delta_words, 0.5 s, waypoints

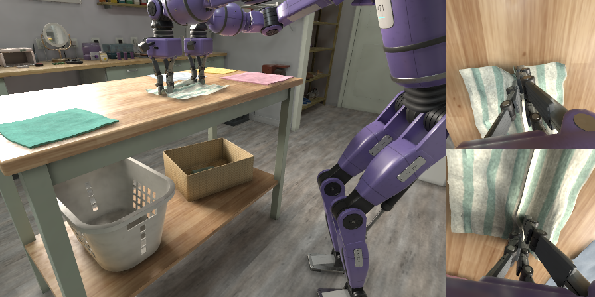R -96 194 1104, 0 100 0, -87 0 49, 0. L -194 189 934, 0 100 1, -87 0 49, 3. Camera 1063, 0 41 91, 100 -1 0

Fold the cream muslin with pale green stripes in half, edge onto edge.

R down 2 away 2 tipaway 0 open 40 L left 1 down 7 near 3 tipnear 1 open 44
